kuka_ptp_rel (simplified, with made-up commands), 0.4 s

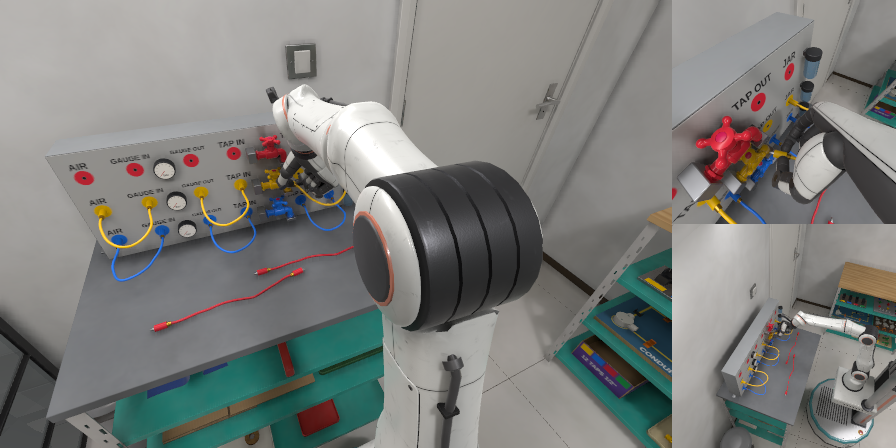R joints 5 7 96 -28 55 74, 711 -55 148, 41 41 -81, 29 -90 -32, 0, tips 25 51 154, 26 79 156, 9 64 89, -14 61 79, -31 59 72. Torso joints 357. Base. Head -23 38. Camera 20 122 586, 72 -31 -62, -40 -92 0

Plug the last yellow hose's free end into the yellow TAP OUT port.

PTP_REL {A1 6.16, A2 4.34, A3 -4.30, A4 14.67, A5 7.51, A6 -0.44}
